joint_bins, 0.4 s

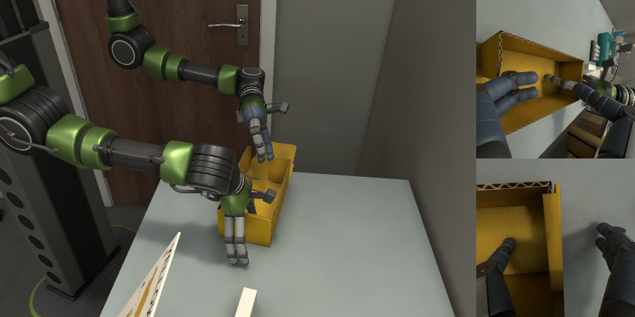R joints -10 16 72 38 -79 80, 589 -69 841, 22 -1 -98, 19 -98 5, 115, tips 0 -67 146, 12 65 147, -12 66 147. L joints 7 0 85 92 -71 69, 566 84 934, 50 -61 -61, 10 -66 74, 44, tips 0 31 129, 12 -30 130, -12 -30 131. Torso joints 719. Base. Camera 818 -577 1476, -35 72 -61, 90 43 -1

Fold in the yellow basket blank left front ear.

128 128 128 128 128 128 226 128 129 128 128 128 128 128 128 128 159 111 152 119 75 156 88 128 128 128 128 128 128 128 128 128 128 128 128 128
